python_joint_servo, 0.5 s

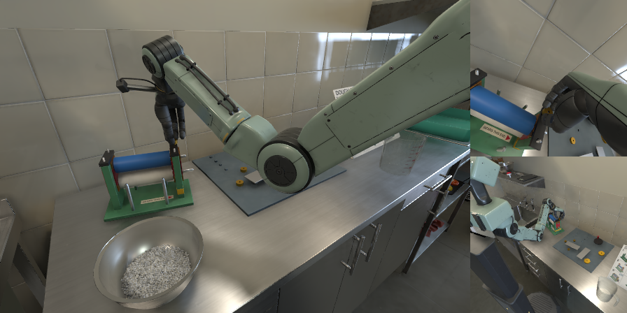R joints -5 37 89 -25 -97 35, 761 -12 193, 0 1 -100, 77 -63 0, 14, tips 17 40 147, 28 70 149, 5 76 150, -16 70 146. Torso joints 750. Base. Camera 209 378 448, 55 -71 -45, -79 -61 -2
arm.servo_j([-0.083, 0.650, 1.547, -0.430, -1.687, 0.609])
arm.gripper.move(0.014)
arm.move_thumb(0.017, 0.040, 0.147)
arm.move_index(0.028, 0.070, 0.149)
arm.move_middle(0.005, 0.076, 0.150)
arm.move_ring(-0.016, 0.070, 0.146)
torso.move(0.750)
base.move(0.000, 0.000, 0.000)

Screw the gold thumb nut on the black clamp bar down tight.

arm.servo_j([-0.100, 0.667, 1.508, -0.497, -1.718, 0.712])
arm.gripper.move(0.000)
arm.move_thumb(0.024, 0.059, 0.141)
arm.move_index(0.027, 0.061, 0.145)
arm.move_middle(0.006, 0.063, 0.145)
arm.move_ring(-0.016, 0.068, 0.146)
